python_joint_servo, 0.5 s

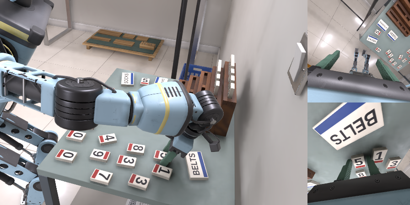R joints 132 47 -113 57 116 -100 -149, 554 -435 15, -35 15 -92, -40 -92 0, 43. L joints 168 24 -94 72 -53 115 -125, 474 154 384, 0 0 -100, 0 -100 0, 110. Torso joints 329. Base. Camera 356 -959 594, 22 79 -58, 97 -21 8
right.servo_j([2.304, 0.821, -1.974, 0.995, 2.023, -1.743, -2.597])
right.gripper.move(0.043)
left.servo_j([2.925, 0.424, -1.638, 1.262, -0.926, 2.014, -2.178])
left.gripper.move(0.110)
torso.move(0.329)
base.move(0.000, 0.000, 0.000)

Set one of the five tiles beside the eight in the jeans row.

right.servo_j([2.308, 0.824, -1.970, 0.998, 2.023, -1.746, -2.592])
right.gripper.move(0.023)
